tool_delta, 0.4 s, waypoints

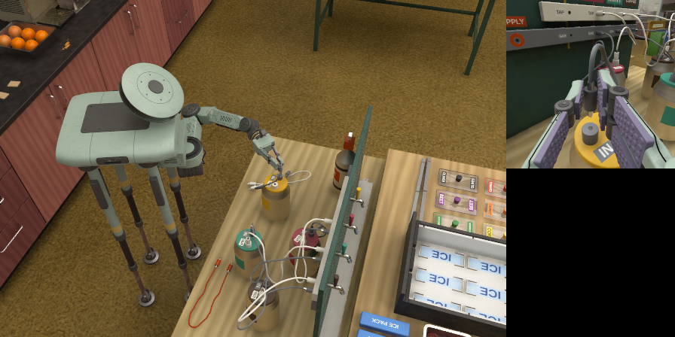R 43 1533 1396, 49 7 -87, -87 1 -49, 15. Base. Camera 1822, -3 75 67, 100 4 0

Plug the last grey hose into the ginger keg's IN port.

R475499497500500500485
